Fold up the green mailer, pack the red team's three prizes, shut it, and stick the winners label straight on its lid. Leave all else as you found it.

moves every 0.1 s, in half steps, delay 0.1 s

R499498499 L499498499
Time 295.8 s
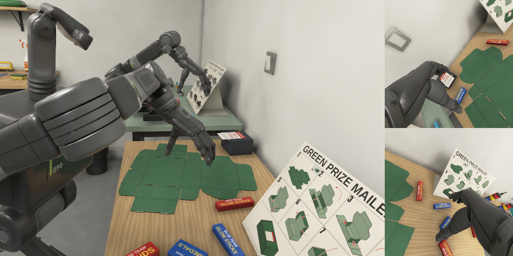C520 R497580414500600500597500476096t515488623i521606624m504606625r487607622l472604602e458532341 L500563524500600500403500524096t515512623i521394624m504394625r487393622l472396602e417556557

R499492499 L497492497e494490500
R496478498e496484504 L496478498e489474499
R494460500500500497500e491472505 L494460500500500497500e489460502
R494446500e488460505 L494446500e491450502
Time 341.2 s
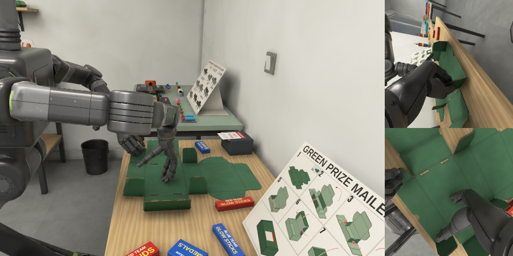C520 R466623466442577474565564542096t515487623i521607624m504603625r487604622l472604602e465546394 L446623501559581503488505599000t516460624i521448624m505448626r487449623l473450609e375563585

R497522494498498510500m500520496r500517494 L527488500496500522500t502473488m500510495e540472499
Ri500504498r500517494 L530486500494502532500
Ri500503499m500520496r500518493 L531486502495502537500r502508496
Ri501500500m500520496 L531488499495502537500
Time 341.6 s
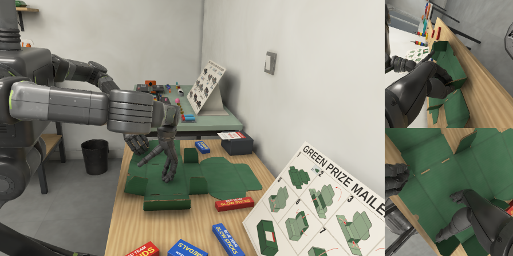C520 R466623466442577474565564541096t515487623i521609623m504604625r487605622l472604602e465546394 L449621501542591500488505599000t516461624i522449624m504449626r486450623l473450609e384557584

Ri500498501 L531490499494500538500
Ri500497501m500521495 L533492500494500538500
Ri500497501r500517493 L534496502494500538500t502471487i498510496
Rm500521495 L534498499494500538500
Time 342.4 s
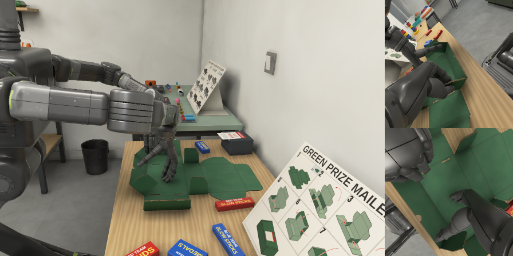C520 R466623466442577474565563541096t515488623i521606624m504605625r487607622l472604602e465546394 L457620502490599493488505599000t515461625i520449624m504449625r487450622l473450609e404558575

L531512502495500539500e552512459
L528514501497500538500e552512456
L528518501497500538500e549516453
Rr501515493 L527520500495500537500
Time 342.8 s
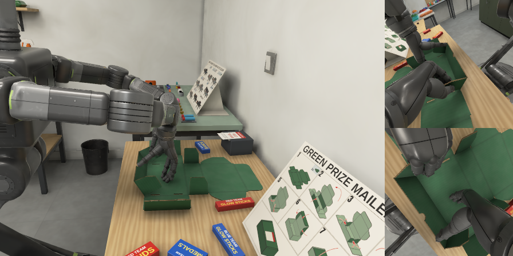C520 R466623466442577474565563541096t515488623i521606624m504605625r487607622l472604602e465546394 L461621502467594491488506599000t515461625i520449624m504449625r487450622l473450609e412559568

Rm500522494 L525522501495500539500
L523524501497502538500
Rm501523494 L521526500497502538500
R492528491503500503500 L514522498499500528500
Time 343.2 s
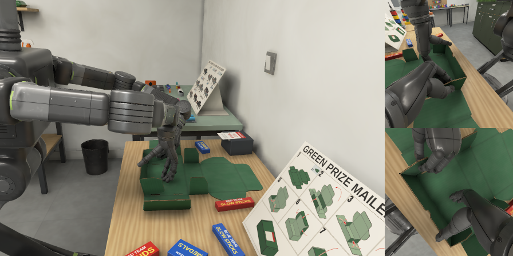C520 R466623466442577474565563542096t515488623i521606624m504605625r488609621l472604602e465546394 L465624502441579488488506599000t516461624i520449624m504449625r487450622l473450609e425566552

R486532488509502489500r500513495 L506516497499500514500
R484534485515494481500 Lt501472487i501509496m501510494r502508496
R484534482516484482500m500525493r499512496
R491532481513474491500r499509497e494510470
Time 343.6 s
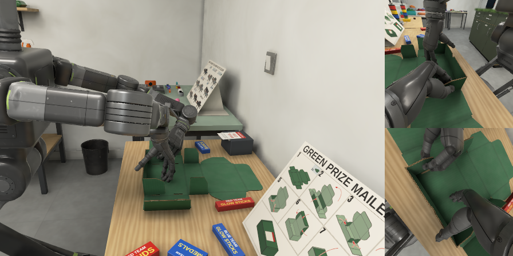C520 R465625465457588480573547550096t515488623i521606624m504604626r488616618l472604602e464545387 L466624502436576487488506599000t516461624i521449624m504449625r487450622l473450609e427567548

R498530480507466499500r499503499
R501526480503462503500r500497501
R501526480501460504500m501526493r500490504
R499524484498470507500r500489504
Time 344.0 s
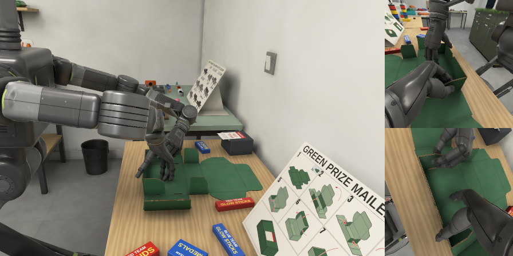C520 R466626462467592477563539567096t516487623i521606624m503606625r487618618l472604602e464544383 L466625502436576487488506599000t516461624i522449624m504449625r487450622l473450609e427567548

R498524489497484508500r500491503
Rt496503500
Rt494503501m503519495
Rm504517496
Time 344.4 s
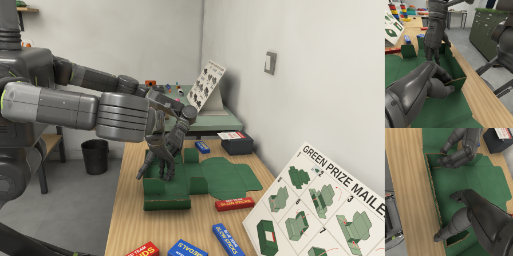C520 R466626461471593476557537573096t519487623i521606624m502612623r487607621l472604602e463545381 L466625502436576487488506599000t516461624i522449624m504449625r487450622l473450609e427567547

Rt493503500m504514497 L503500500500500500500
Rt493504501m505510499
Rt492505501m505506501
Rt492504501m505503502
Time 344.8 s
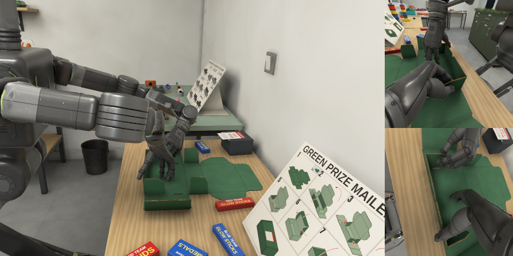C520 R467626462472593476558536573096t518485622i521606624m502618622r487607621l472604602e463545381 L466625503436576487488506599000t515461624i522448625m504449625r487450622l473450609e427567547

Rt492506501m506501502
Rt492506501m506499502 L503500500500500500500i498508496r502509495
Rt491507501m506497502
Rm506496503
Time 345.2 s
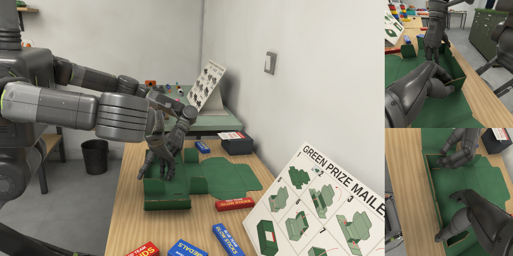C520 R467626462472593477558536573096t517487622i521606624m503616623r487607621l472604602e463545381 L466625503436576487488507599000t515461624i520448624m504449625r487451622l473450609e427567547

Rt491507501m506494503
Rt491508501m506492503 L500500497t500483493i500505498m501507496r502505497
Rm506491503 L497504497503498500500t500497499i500501499m500501499r500501500
Rt492509501m505489503 L494506497t500501500i500499500m500499500r500499500l500499500
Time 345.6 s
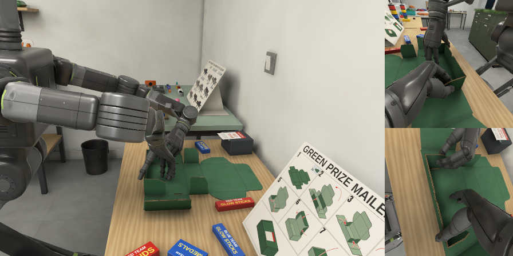C520 R467626462472593477558536573096t514488622i521606624m504614624r487607621l472604602e463545381 L466625503436575487488506599000t515462624i520447624m504449625r487451622l473450609e427567547

Rt493509502m505489504 Lt500501500i500498500m500498500r500498500l500498500
Rt495509502m504488504 Lt500501500i500498500m500498500r500497500l500497500
Rt496510502m503487504 Lt500502500i500497500m500497500r500497500l500497500
Rt496512502m503485504 Lt500507500i500492501m500490500r500490500l499490500
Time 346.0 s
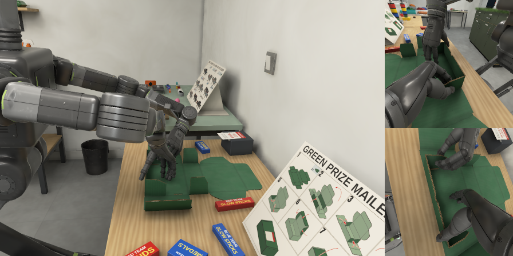C520 R467626462472593477558536573096t513488623i521606624m506611624r487607621l472604602e463545381 L466626502436576488487506599003t515464625i520445624m504446625r487448622l473448609e426567548

Rt497511502m502486504 Lt500512500i500486501m500485500r500485500l499482500
Rt497509502 Li501488501m500487500r501487500l500484500
Rt498508502m501490503 Lm500492500r501491500l501489500
Rt498507501m500492502 Lr501495500
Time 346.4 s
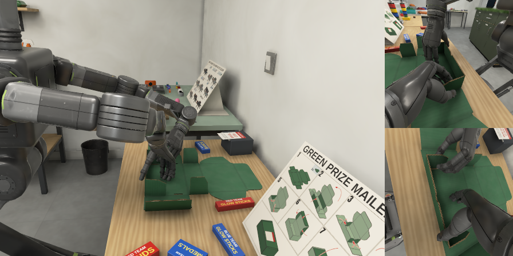C520 R467626462471593476557537574096t513489623i521606624m508604626r487607621l472604602e463545381 L466626503436576488487506599027t515474625i521432625m504432625r487434622l472431609e426567548

Rt499506501m500495502 Ll500498500
Rt499505501m499497502
Rt499503500m499500501
Rm499502501
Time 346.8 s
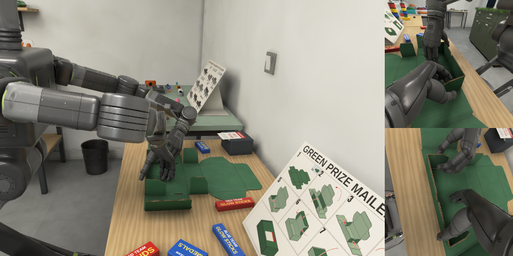C520 R467626462470592475556538574096t513490623i521606624m508599626r487607621l472604602e463545381 L466626503436576488487506599030t515476625i521431625m504431625r488430622l472428609e426567548

Rt499503500m498503501 L501498499
Rt498502500m498505501
Rt499501500m497506500
Rt500501500m497508500 L499488499
Rm496509500 L499466499500500494500
Rm496511500 L503440500501498486500
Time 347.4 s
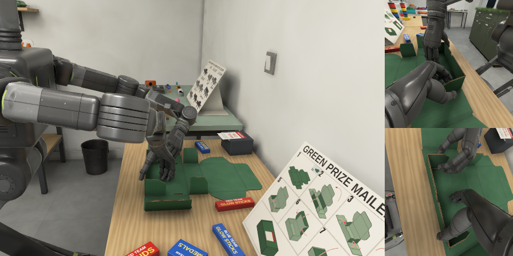C520 R467626462470592475556538574096t515491623i521606624m507599626r487607621l472604602e463545381 L466624502436576488487506599030t515476625i521431625m504431625r488430622l472428609e426566550

Rt500501500m495512499r502499501 L520418504503498473500
Rm495513499 L544418506505498461500e487440539
Rm494514499 L572444511507496448500e496450522
Rm494515498 L593472513507496439500e501466510
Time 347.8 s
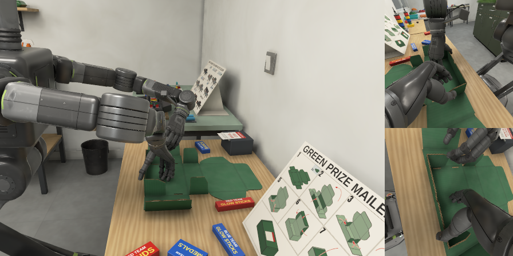C520 R466626462470592476556538574096t516491622i521606624m506601626r487608622l472604602e463545381 L472610504455589489487506599030t515476625i521431625m504431625r488430622l472428609e423555558

Rm494516498r502498500 L600490515509496438500e504484502
L597502515507498445500e509494492
Rm494517497r501498500 L582522510503498465500
Rm494518497r499500500 L559532506502500485500
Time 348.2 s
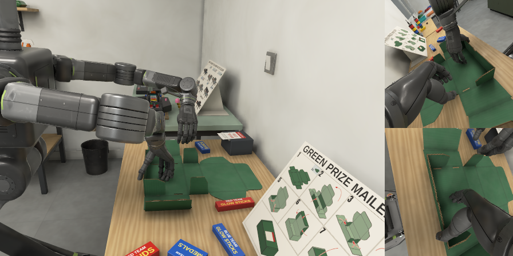C520 R466626462470592476555537575096t516491622i521606624m504601626r489606622l472604602e463545381 L493608507493600493488506599030t515476625i521431625m504431625r488430622l472428609e425554556

Rt498502501m495519497r499501500 L531524502502500496500
Rm495520497 L511508501
Rm495521497
Rm495522496
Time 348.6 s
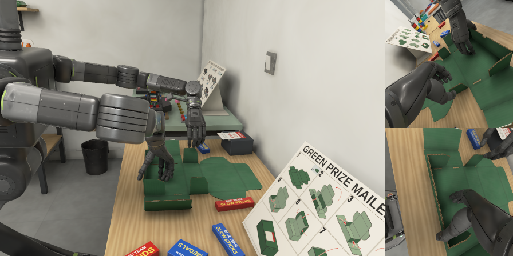C520 R466626462470592476555537575096t516489623i521606624m504602625r488607622l472604602e463545381 L499612507497600494488506599030t515476625i521431625m504431625r488430622l472428609e427555552

Rm495522496
Rm496522496
Rm496523496 L504502499
L506504500
Rm496523495
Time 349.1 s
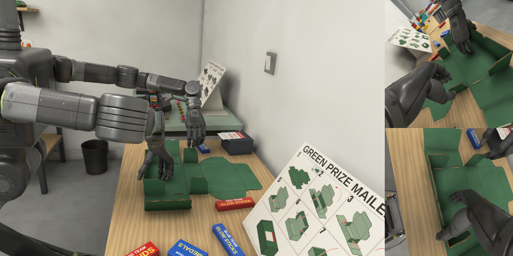C520 R465626462470592476555538575096t515490623i521606624m503603626r488607622l472604602e463545381 L499612507497600494487506599030t515476625i521431625m504431625r488430622l472428609e428556552

Rm496524494
hold
Rm496524494
Rm496525494
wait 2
L503500500
Rm497525494 L503502500t500497500i500502500m500502500r500503500l500502500
L506522500500500503500t500493500i500505500m500505500r500506500l500505500
Rm497526493 L508548500498500507500m500505500
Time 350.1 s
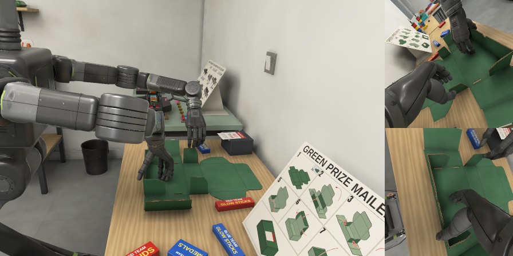C520 R465626461470592476555538574096t515490623i521606624m504603625r488607622l472604602e463545381 L499613508497600494487506599028t515475625i521432625m504432625r488432622l472429609e428556551

L510558499498502510500t500494500i500505500m500505500r500506499l500505500
L510552499498502510500t500495500i500505500m500505500r500506499l500506500
L507532499500500506500t500495500i500505500m500505500r500506500l500506500
Rm496527493 Lt500495500i500505500m500505500l500506500
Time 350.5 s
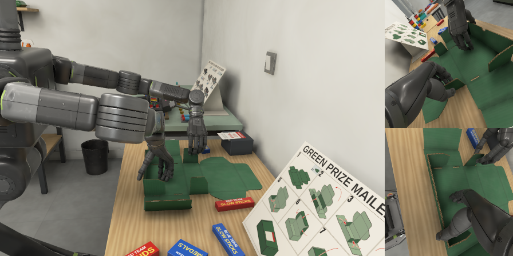C520 R465626461470592476555538574096t516490623i521606624m504603625r488607622l472604602e463545381 L500623507491599493488506599013t515467625i521438625m504438625r488440621l472436610e432562542

Lt500494500i500505500m500505500r500505500l500506500
L501502501t500494500i500505500m500505500r500505500l500506500
Lt500494500i500506500m500505500r500505500l500506500
Li500506500m500506500r500505500
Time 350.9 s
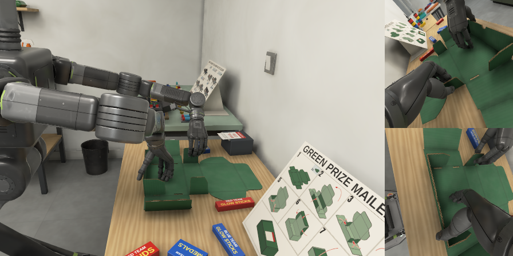C520 R465626461470592475555538574096t516490623i521606624m504604625r488607622l472604602e463545381 L500624507491599493487506599001t515461625i521444626m504444626r488445622l472444610e432562542

Lt500494498i500502499m500501499r500501499l501504500
Lt502482493i499506497m500502498r500503499
Lt503472487i499510494m500504496r500504498
Rt497502500 Lt504470485i499514493m500507496
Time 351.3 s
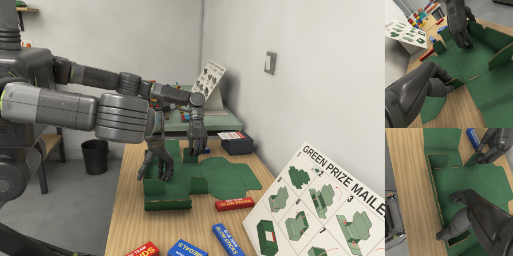C520 R465626461470592476555538574096t516490623i521606624m504604625r488607622l472604602e463545381 L500624507491599493488506599000t515459625i521446626m504445625r487446622l473448610e432562542

Rm496527492 L499496499t504472486i499515493m501508496
L492492497r501506497
Rt498503500m496528492 L486490499
L482488498
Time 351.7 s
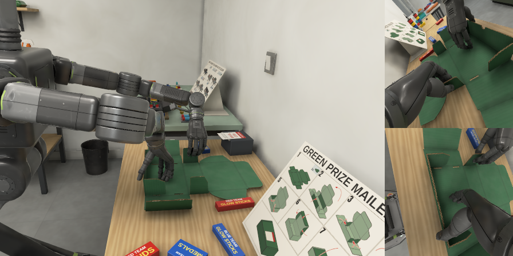C520 R466626461470592476555538574096t515491623i521606624m504605624r488607622l472604602e463545381 L499623507491599493488506599000t515458624i523446625m505446625r487446622l473449610e430561545

Rt498502501m496527493 L480490496
Rm496524494 L479490492r501503499e486492526
Rm496520495 L476490492501500489500e475488547
Rm496519496 L474492492503500476500
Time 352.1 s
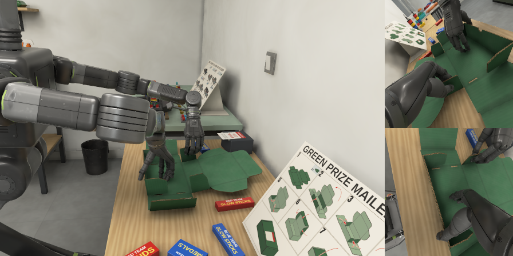C520 R466626462470592476555537575096t514490623i521606624m504610623r488607622l472604602e463545381 L496622507492599494487505599000t515458624i523446625m505447624r487448621l473449610e428561550

Rt500503500m496518496 L468494491503500465500
Rt500502500m496517497 L467496490502498463500
Rt500502500m496516497 L467500490502498463500
Rt500503501m496515498 L469504490503500465500
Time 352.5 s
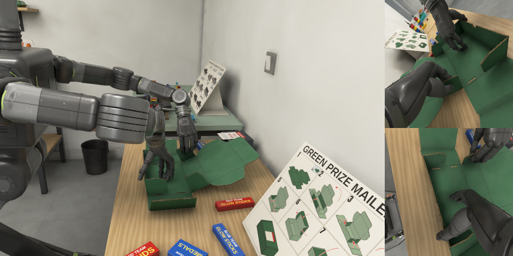C520 R466626462471593476555537575096t515490623i521606624m504610623r488607622l472604602e463545380 L492621507518598497487505599000t514458624i523446625m505447624r488447621l473449610e415560566

Rm497514498 L468508491505500463500
L468510491505498463500t505472487i497516493m500506498e451496539
Rm497513498 L468514491503498465500e454498533
Rt499503500m497512499 L469516493503500465500e459502526
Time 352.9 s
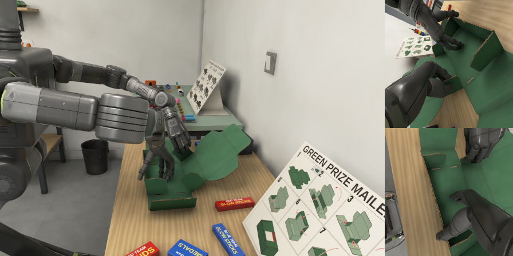C520 R466626462471593476556536575096t515490623i521606624m504610624r488607622l472604602e463545380 L488621506544590502487505599000t514458624i521446625m504446625r487447622l473449610e405559573

Rt499502500 L469520493503500465500
Rm497511499 L471522491505500463500
Rm497511499 L472524490503500465500t508473487m500507496r501505498
Rm497510499 L475526493503498465500
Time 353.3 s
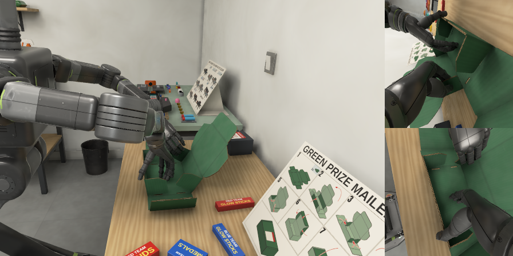C520 R466626462471593477556536575096t515491623i521606624m504609625r488607622l472604602e463545381 L484623505567574505488505599000t513458624i520445625m504446625r487446622l473449610e396565577

L478528493503498465500
Rm498509499 L480530496505498463500
Rt499502501m498508500 L486530496504498472500
L492532497502498482500
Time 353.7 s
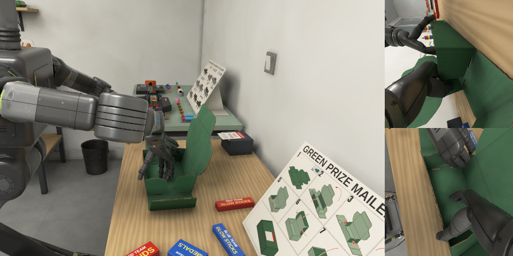C520 R466626462471593477556536575096t515491623i521606624m503609625r488607622l472604602e463545381 L481625504584553507488505599000t513458624i520445625m504446625r488446622l473449610e382582575

Rm498507500 L499530499500498492500
Rm498506500 L503530500t506472487r500504498
Rt500502500 L503530500501500501500
Rt500501499m498505500
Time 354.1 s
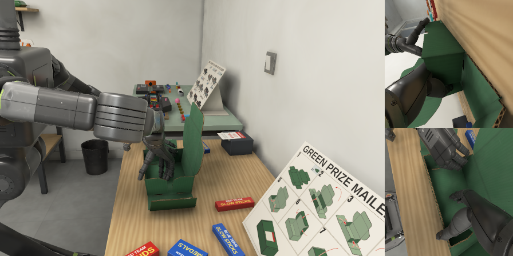C520 R466626462471593477556536575096t515491623i521606624m504610625r488607622l472604602e463545381 L480626503587548508488506599000t512458624i520445626m504445625r487446622l473449610e380586573

hold
Rt500501500m498504500
hold
Rt500501501m498504501
Rm498503501
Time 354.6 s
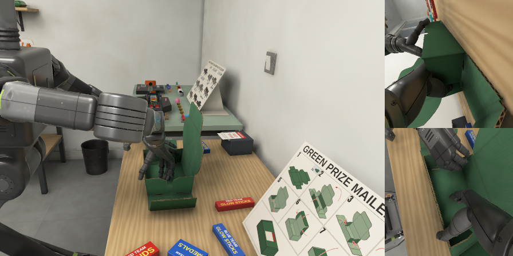C520 R466626462471593477556536575096t516492623i521606624m504609625r488607622l472604602e463545381 L480626503587549507488506599000t512457624i520445626m504445625r487446622l473449610e381585573

hold
Rm499502501
R498522489t500505502i500495501m499499501r500499500l500499501 Lt506474488i500515494r501504499
R499494490491498508500t500506502i500488502m500491501r500493500l500495503 Lt506476489m501507497
R500458494496494504500t499505501i500484501m500486500r500488500l500492504 Lt506477490i500514494r501503499
R507416505508492490500t499502500i500487500m500487500r500489500l500492504 Lt506478490i499513494m501506497
R511390509521494476500i500490500m500489500r500489500l500492504e488444457 Lt505479491i499513495
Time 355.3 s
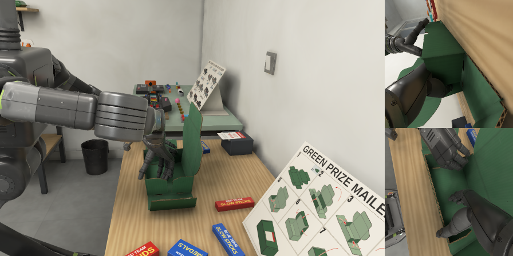C520 R466620461472593475554537576083t515497625i521592626m504598625r488598622l472598606e463541378 L480627503587549507488506599000t512457624i521444626m504445625r487445622l473449610e380585573

R513390499531492469500i500489500m500488500r500489500l500492503e478450434
R519398485539486465500t500499500i500488500m500488500r500489500l500490502e465468410 L501526504t505480492
R528436453535474473500i500489500m500488500r500488500l500488501e450494391
R537476421529462484500i500489500m500488500r500488500l500488500
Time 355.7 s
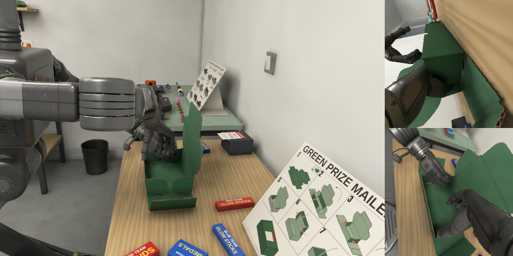C520 R470599461496600496552506585071t515495624i521578625m504584625r488584622l472586609e456534361 L480627503587549507488506599000t512457624i521444626m504445625r487445622l473449610e380585573

R536510406520458493500i500495500m500488500r500488500l500489500
R536520408516460497500t500503501i500499500m500499500r500494500
R533524414511460498500t500513501i500496499m500500499r500495500l500495500e448544436
R536526414509460498500t500504500i500498500m500496500e454564452
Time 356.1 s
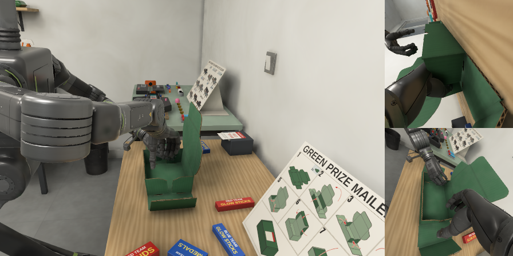C520 R477600443500600510526490596062t515496625i521572626m504575625r488572622l472574609e443540343 L480627503587549507488506599000t512457624i521444626m504445625r487445622l473449610e380585573

R533530408509458498500t500507499m500495500
R535532404511454498500t500507499 Lt505481492i499513495m500506498
R534536407513454496500t500510500m500498500
R526544439511464498500t500513500
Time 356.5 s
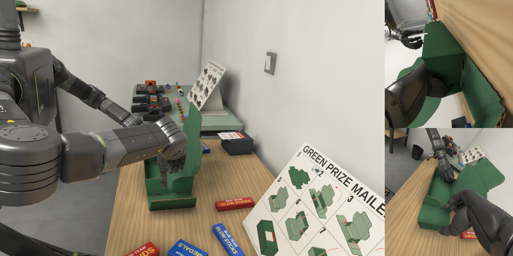C520 R483606424498599517496483598048t515507624i521569626m504571625r488570622l472572609e437550337 L480627503587549507488506599000t512457624i521444626m504445625r487445622l473449610e380585573

R515548475507478499500t500514500
R507534499t500505500i500498500m500499500
R503514503499496499500t501511498i500494498m500497499
Rt500504500i500501500m500500501
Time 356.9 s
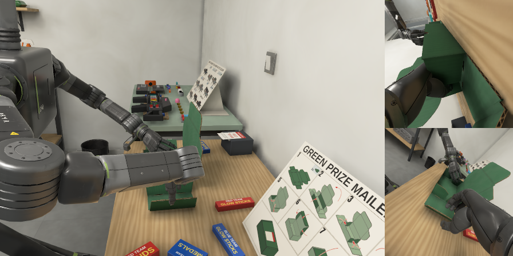C520 R486613418496598521483478596034t515519625i521568626m504569625r488570622l472572609e438554338 L480627503587549507488506599000t512457624i520444626m504445626r487445622l473449610e380585573

Rt500507499i500499500m500499500
Rt500511498i500497499m500498499
Rt499500500i500502500m500501499
R506502503m500502500
